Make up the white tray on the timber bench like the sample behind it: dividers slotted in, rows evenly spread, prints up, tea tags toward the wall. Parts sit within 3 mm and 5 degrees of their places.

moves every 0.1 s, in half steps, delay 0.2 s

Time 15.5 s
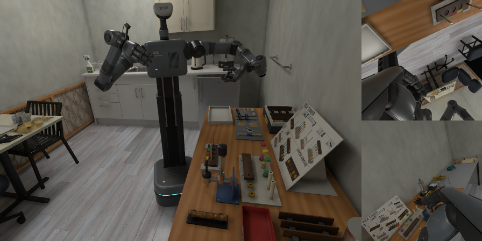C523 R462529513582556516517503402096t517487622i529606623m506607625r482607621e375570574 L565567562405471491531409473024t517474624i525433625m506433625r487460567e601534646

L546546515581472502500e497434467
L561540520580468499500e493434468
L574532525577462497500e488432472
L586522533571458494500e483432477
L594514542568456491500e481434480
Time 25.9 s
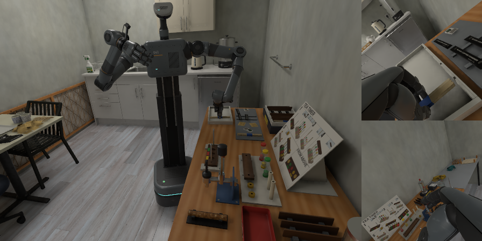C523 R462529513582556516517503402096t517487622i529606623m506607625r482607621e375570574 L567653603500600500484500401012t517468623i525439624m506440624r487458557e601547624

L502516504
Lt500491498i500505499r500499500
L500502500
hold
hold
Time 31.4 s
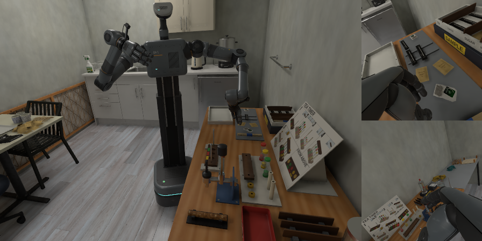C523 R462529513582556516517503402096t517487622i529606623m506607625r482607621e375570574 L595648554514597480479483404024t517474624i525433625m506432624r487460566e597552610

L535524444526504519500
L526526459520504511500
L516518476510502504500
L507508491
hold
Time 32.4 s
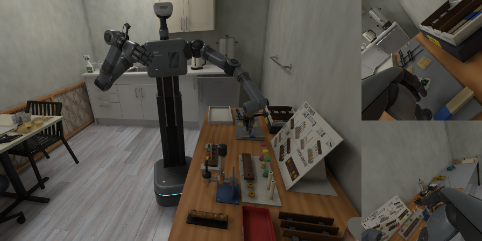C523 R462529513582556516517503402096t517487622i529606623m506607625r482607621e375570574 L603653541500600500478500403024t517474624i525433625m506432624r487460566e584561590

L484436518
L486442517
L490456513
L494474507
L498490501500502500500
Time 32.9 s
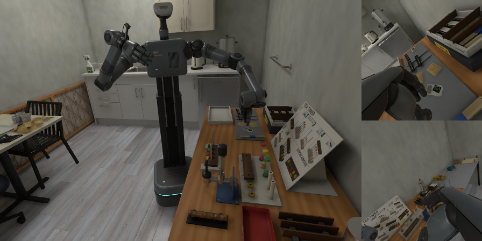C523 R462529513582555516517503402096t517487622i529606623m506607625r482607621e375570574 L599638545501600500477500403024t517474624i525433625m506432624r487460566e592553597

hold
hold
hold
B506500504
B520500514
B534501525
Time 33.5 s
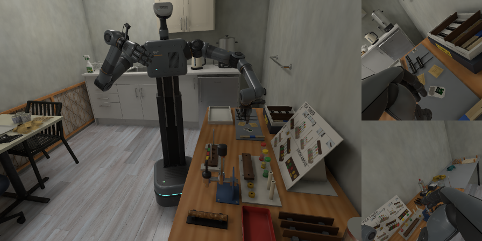C523 R463529513582556516517503402096t517487622i529606623m506607625r482607621e375570573 L599637545501600500477500403024t517474624i525433625m506432624r487460566e593552597

L505508491 B542501532
B541501530
R507502495 B530501521
R498494512 L496494506 B513500509
R491490524
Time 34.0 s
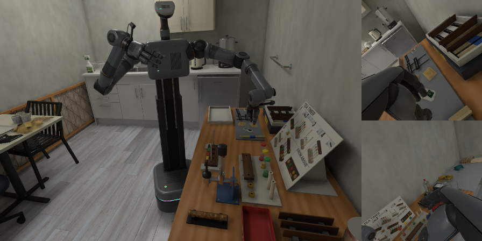C523 R478530493580556524526503404096t517487622i529606623m506607625r482607621e385570545 L611638538501600500486501401024t517474624i525433625m506432624r487460566e600552591

hold
hold
hold
hold
hold
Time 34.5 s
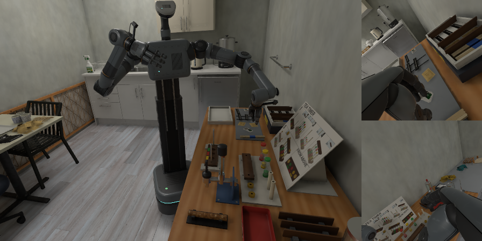C523 R477527496580556523527502404096t517487622i529606623m506607625r482607621e385570545 L611636541501600499486499401024t517474624i525433625m506432624r487460566e600552591

hold
hold
hold
L487520495
L478546479
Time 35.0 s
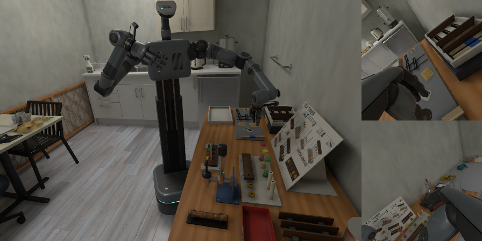C523 R478529493580555524527503404096t517487622i529606623m506607625r482607621e385570545 L611637538501600500486500401024t517474624i525433625m506432624r487460566e600552590

L474550474501498502500
L477538482
L485520496
hold
hold
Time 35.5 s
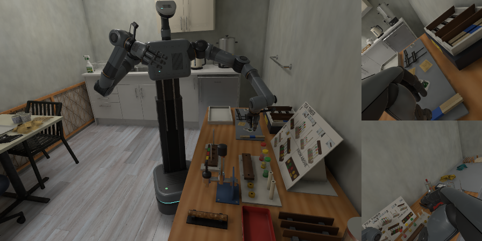C523 R479529493580556524527503404096t517487622i529606623m506607625r482607621e385570545 L606647534500600500487500401024t517474624i525433625m506432624r487460566e595558585

hold
hold
hold
L499500498
hold
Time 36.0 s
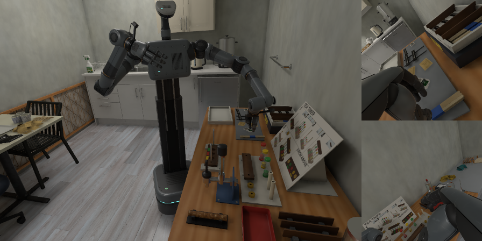C523 R479529493580556524527503404096t517487622i529606623m506607625r482607621e385570545 L606647535500600500487500401024t517474624i525433625m506432624r487460566e595558585

L499500498
hold
hold
hold
R500500500 L500518500
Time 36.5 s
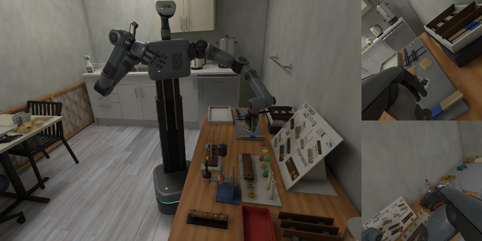C523 R479529493580556524527503404096t517487622i529606623m506607625r482607621e385570545 L606647534500600500487500401024t517474624i525433625m506432624r487460566e595558584

L501538497
L501548497
L500546496
L501536497
L500522500
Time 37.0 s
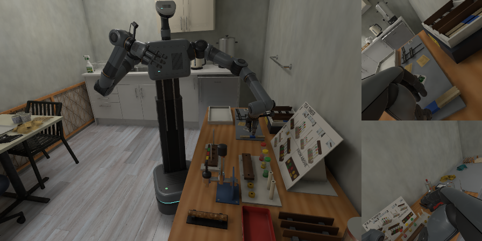C523 R479529493580556524527503404096t517487622i529606623m506607625r482607621e385570545 L606656533500600500487500401024t517474624i525433625m506432624r487460566e591563581

L500510500
hold
L500500500
hold
hold
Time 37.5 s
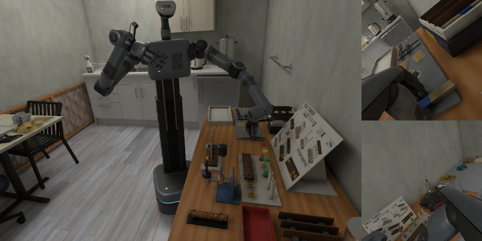C523 R479529493580556524527503404096t517487622i529606623m506607625r482607621e385570545 L606659533500600500487500401024t517474624i525433625m506432624r487460566e589565580

L500502500
hold
L500502500
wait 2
L500500500i500504500m500505500
L500498500
L499498503i500505500m500505500
Li500505500m500505500
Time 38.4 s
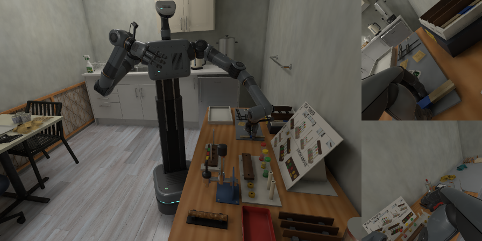C523 R479529493580556524527503404096t517487622i529606623m506607625r482607621e385570545 L606659533500600500487500401021t517474624i525435625m506436625r487460566e589565580

Lt500499500i500500499m500501500
Lt500494499i500501499m500502499r500500499
Lt500497500i500502500m500501500r500500501
L500496500t500495500i500502501
L499482503t499500500i500498500m500499500r500500501
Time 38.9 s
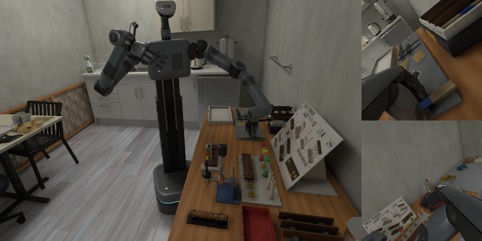C523 R479529493580556524527503404096t517487622i529606623m506607625r482607621e385570545 L606659534500600500487500401015t517471623i525439624m506440624r487460567e589565580

L495464509497500499500t500496499i500499500m500501499r500500499
L485456530491500493500t501492498i500502499m500504498r500500497
L471454554486500488500t501491497i500504499m500505498
L462458573481500482500t501492498m500505498r500500497
L454464587474502474500t501492498i500505499m500506498r500500497
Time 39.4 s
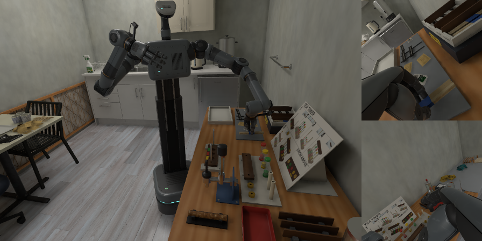C523 R479529493580555524527503404096t517487622i529606623m506607625r482607621e385570545 L602649541507599492487493401012t517468623i525438624m506440624r487460564e598558591

L448470596474502474500r500500497
L442480603484500483500r500500497
L440490608497500493500t500491498r500500497
L439498611506500499500
L440504608510500504500r500499497
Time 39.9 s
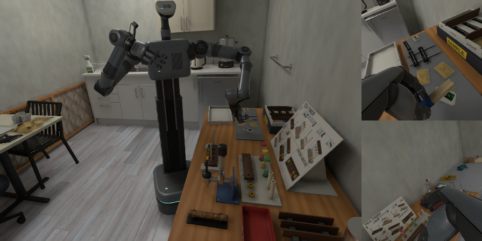C523 R479529493580555524527503404096t517487622i529606623m506607625r482607621e385570545 L590643565523595477483480403012t517469623i525439624m506441624r487460560e606544611

L443512607515500509500
L446520608520500517500
L448528603526502526500r500499499
L453534594526502530500
L463532572517500523500
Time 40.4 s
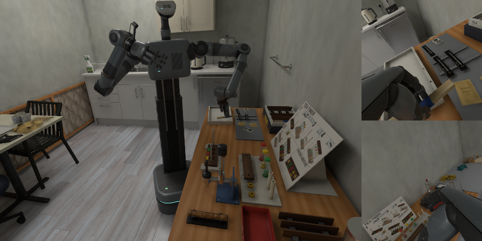C523 R479529493580555524527503404096t517487622i529606623m506607625r482607621e385570545 L574647595511599491484493401012t517469623i525439624m506441624r487459557e606542619

L476526550507500512500
L487514525504500505500
hold
hold
hold
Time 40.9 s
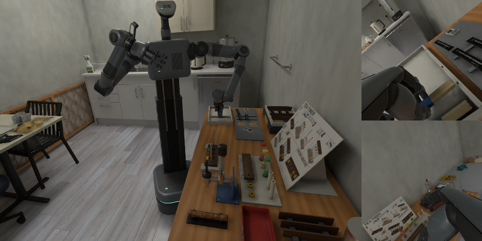C523 R479529493580556524527503404096t517487622i529606623m506607625r482607621e385570545 L568653607500600500485500401012t517469623i525439624m506441624r487458557e606545622

hold
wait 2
L503500501
hold
hold
L498502501
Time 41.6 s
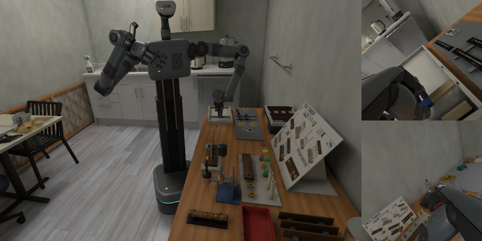C523 R479529493580556524527503404096t517487622i529606623m506607625r482607621e385570545 L568653607500600500485500401012t517469623i525439624m506441624r487458557e606544622

L495512504498506501500
L494522507498510501500
L495526504500508500500
L498524501
L500514500
hold
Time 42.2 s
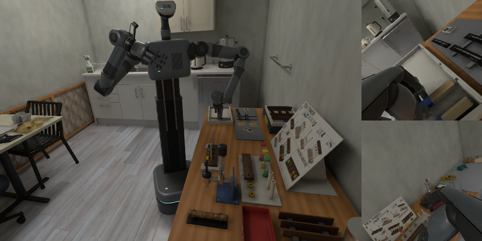C523 R479529493580556524527503404096t517487622i529606623m506607625r482607621e385570545 L567657608500600500479500402012t517469623i525439624m506441624r487458557e605549621

hold
Lt501493498i500503499m500503499r500499500
L500500500t500498500i500501500m500501500r500499500
L500502500t500501500i500499500m500499500r500501500
Lt500501500i500499500r500501500
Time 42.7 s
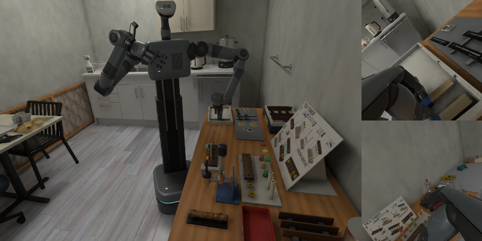C523 R479529493580556524527503404096t517487622i529606623m506607625r482607621e385570545 L567658608500600500479500402013t517469623i525439625m506440625r486457557e605549621

Lt500502500i500498500m500498500
Lt500502500i500497500m500497500
Lt500503500
Lt500501500i500498500m500496500r500501503
Li500498500r500501505
Lr500501505
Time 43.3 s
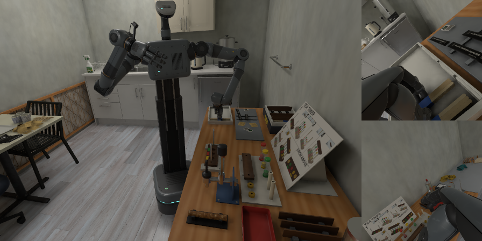C523 R479529493580556524527503404096t517487622i529606623m506607625r482607621e385570545 L567659608500600500479500402020t517473624i525435625m506437625r487458557e605550621

Lr500501506
Lr500500505
L500498500
Lr500500502
L500500500498498501500
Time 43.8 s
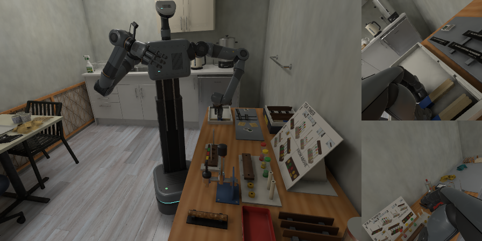C523 R479529493580556524527503404096t517487622i529606623m506607625r482607621e385570545 L567659608500600500479500402022t517473624i525434625m506434625r487460566e605549621

L503500501484494503500
L504498505469492504500
L503494507463494505500
L502494504461498506500
L500496500462500508500
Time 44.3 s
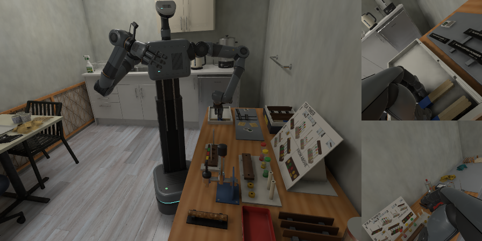C523 R479529493580555524527503404096t517487622i529606623m506607625r482607621e385570545 L568658608498599485484485402022t517473624i525434624m506434625r487460567e606541626

L500496496462500508500
L499496494461500506500
L499498494465500504500
L498498496478500505500
hold
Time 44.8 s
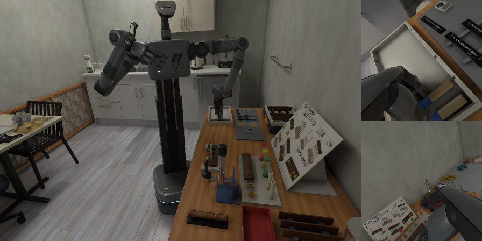C523 R479529493580555524527503404096t517487622i529606623m506607625r482607621e385570545 L568657606493587451486451414022t517473624i525434625m506434625r487460567e605530631

R500500500 L498500496
L499500494
hold
hold
L501494506
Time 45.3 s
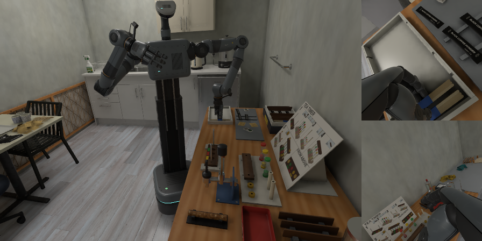C523 R479529493580556524527503404096t517487622i529606623m506607625r482607621e385570545 L567657604491584446487445417022t517473624i525434625m506434625r487460567e605529631

L501482513502500499500
L502458510514500496500
L502438504524500496500
L500454500518500497500
hold
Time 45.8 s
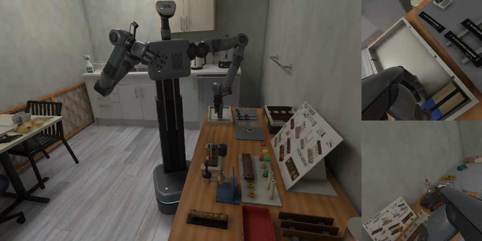C523 R479529493580556524527503404096t517487622i529606623m506607625r482607621e385570545 L568650606493587451486451414022t517473624i525434625m506434625r487460567e604522630

hold
L500500500
hold
Lt500504501i501494502m500503498
Lt500516502i502481503m500515486
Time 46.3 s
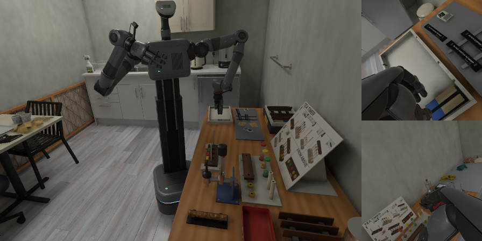C523 R479529493580556524527503404096t517487622i529606623m506607625r482607621e385570545 L568646606493590456486456411022t517473624i525434625m506434625r487460567e604521630

Lt500530501i503472501m500522467
Lt500533498i503470497m500517458
Lt500525496i502479496m500507471
Lm500501487
Lm500500495
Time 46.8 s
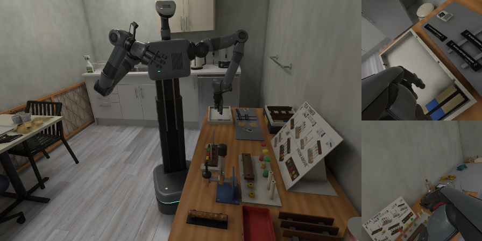C523 R479529493580556524527503404096t517487622i529606623m506607625r482607621e385570545 L568646606494590456486456411058t517504624i528401625m506457585r487460567e604521630

Lm500499496
L502500499502498499500t500498501i499507502
L512500493506486498500t500492502i499513502m500499498
L523498483513472494500t500489501i498515499m500500499
L532498478519460490500t500489501i499511497
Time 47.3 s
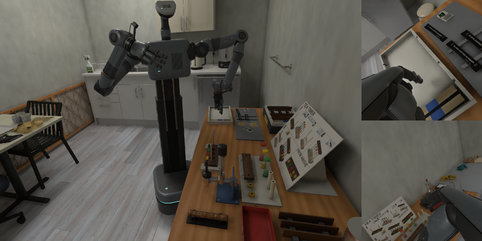C523 R479529493580556524527503404096t517487622i529606623m506607625r482607621e385570545 L568646606495590457487457411067t517511622i529399625m506456576r487460567e604521630

L538498473523452488500t500490497i499509490
L543500469523448488500t500489491i499510485
L547500467519444488500t500487485i500503493
L551498467510442493500t500493490i500503494
L558496467502442499500t500497493
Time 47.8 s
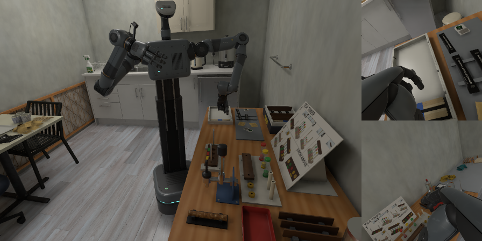C523 R479529493580556524527503404096t517487622i529606623m506607625r482607621e385570545 L579646600518596477522474406037t517492618i527420613m506456575r487460567e606528627

L561496465493442503500t500500501i500503498
L562494467485444506500t500497500i499505498m500500498r500500498
L564494466481444506500t500499498i500500499m500500501r500499500
L564496466480444504500m500500501r500500501
L564502466483444507500m500500501r500500501
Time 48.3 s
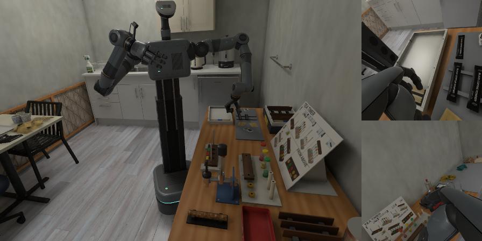C523 R479529493580556524527503404096t517487622i529606623m506607625r482607621e385570545 L595645591526596487568473432029t517486611i527424609m506456574r487460566e605524628

L562508467488444514500
L560514468494446522500
L556518469501448528500
L555528470506452530500
L551536472506454530500
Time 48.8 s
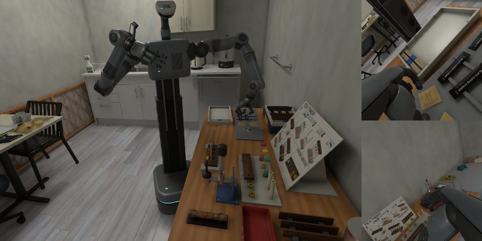C523 R479529493580555524527503404096t517487622i529606623m506607625r482607621e385570545 L611647582519598491595479478030t517486608i527422609m506456575r487460567e606531628

L541538478505462522500
L529532486504474514500
L515518494502486506500
hold
hold
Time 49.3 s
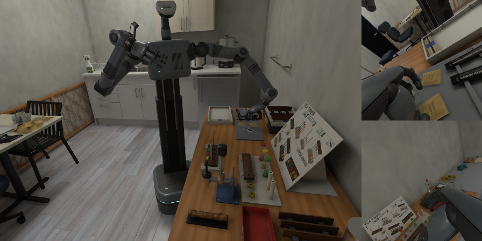C523 R479529493580556524527503404096t517487622i529606623m506607625r482607621e385570545 L621656576499600499599501511030t517486608i527422609m506456575r487460567e605550623

hold
L502520499
L502540499499498498500
L499540498
L502526499
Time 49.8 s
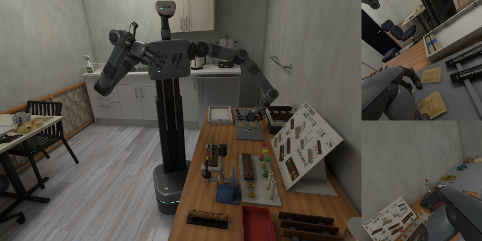C523 R479529493580556524527503404096t517487622i529606623m506607625r482607621e385570545 L621659576500600500599500513030t517486608i527422609m506456575r487460567e604554622

L500514500
hold
hold
Li500500501
Lt500497500i500502501
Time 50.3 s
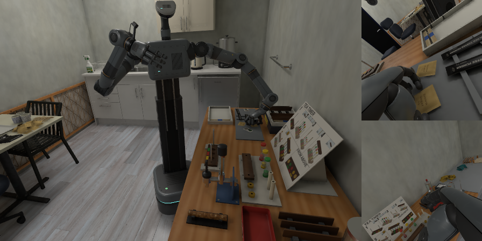C523 R479529493580556524527503404096t517487622i529606623m506607625r482607621e385570545 L622663576501600499599499513030t517485608i527422608m506456575r487460567e603557621

Lt500499500i500501500
Lt500496500i500503500m500500498r500500498
Lt500496499i500504499m500500497r500500497
Lm500500497r500500497
Lt500497500i500503500m500500497r500500497
Lt500497500i500503500m500500497r500500497
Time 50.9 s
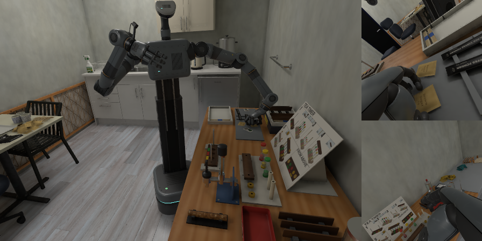C523 R479529493580555524527503404096t517487622i529606623m506607625r482607621e385570545 L622664576501600499599500513024t517481607i526426608m506456573r487460564e603557621

Lm500500497r500500497
L500498500t500497500i500502500m500500497r500500497
L500482500t500499500m500500497
L497466503499504498500t500501500i500499501m500500499r500499500
L483452516498520490500i500499501m500500502r500499503
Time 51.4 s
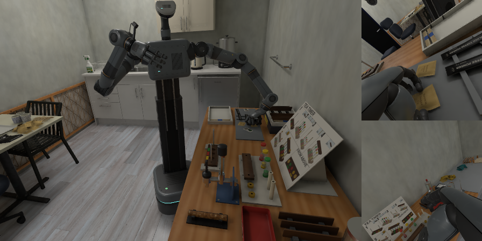C523 R479529493580556524527503404096t517487622i529606623m506607625r482607621e385570545 L621662576501600499599499513018t517478607i526429608m506456568r487460559e603556622

L464450528495538483500m500500504r500500504e514404529
L453460538493546473500m500500504r500501504
L449474539493548468500m500500503
L447482540497550468500m500500502r500500502
L446488541502552473500
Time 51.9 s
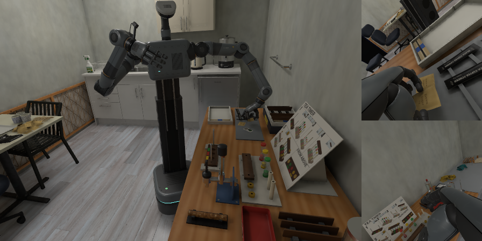C523 R479529493580556524527503404096t517487622i529606623m506607625r482607621e385570545 L615652582516598493598483486020t517479607i526428609m506456571r487460564e606533628

L445492543510554483500m500500501
L445496543518556490500
L445498543522556495500
L445502543523556497500
L447504544522556499500
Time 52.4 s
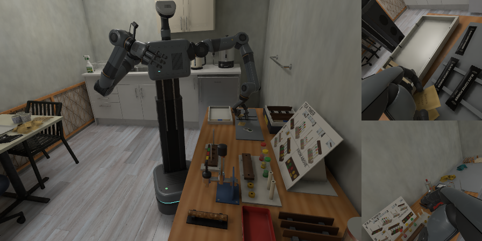C523 R479529493580556524527503404096t517487622i529606623m506607625r482607621e385570545 L601650594529595487574469440020t517479607i526428609m506456573r487460565e605525628

L450506545519556503500
L451510543514556512500
L454514539510554519500
L457518538505552522500
L460520539501550522500
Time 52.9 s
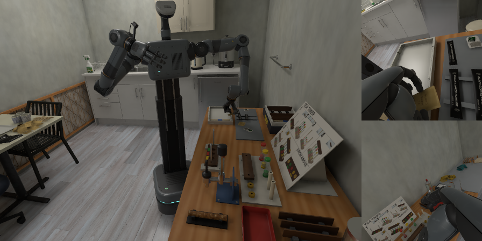C523 R479529493580556524527503404096t517487622i529606623m506607625r482607621e385570545 L587651605518598488533483407020t517479607i526428609m506456573r487460565e606530628

L468518531501542517500
L476514521498530512500
L488508512498514505500
hold
hold
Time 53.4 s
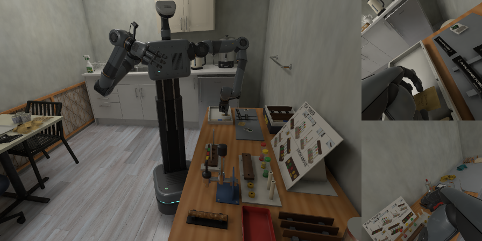C523 R479529493580556524527503404096t517487622i529606623m506607625r482607621e385570545 L577656613497599486499486401020t517479607i526428609m506456573r487460565e606532629

hold
L499516498497500499500
L497530499
L498528501
L500518500498500501500
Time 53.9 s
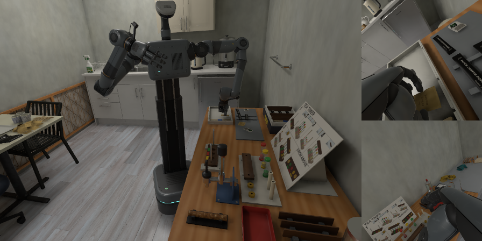C523 R479529493580556524527503404096t517487622i529606623m506607625r482607621e385570545 L577658613498599484499484401020t517479607i526428609m506456573r487460565e606535628

hold
L500502500
hold
hold
hold
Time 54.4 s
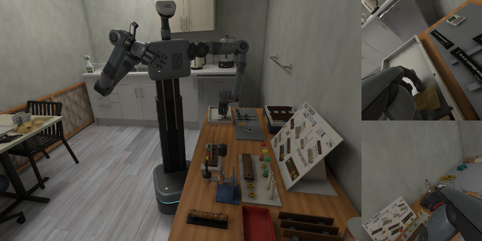C523 R479529493580556524527503404096t517487622i529606623m506607625r482607621e385570545 L577662613497599484499484401020t517479607i526428609m506456573r487460565e606537628

Lt500501500i500499500m500500501r500500501
Lt500504501i500496500
L500500500t500506501i500494500m500500501r500500501
Lm500500501r500500501
Lt500503500
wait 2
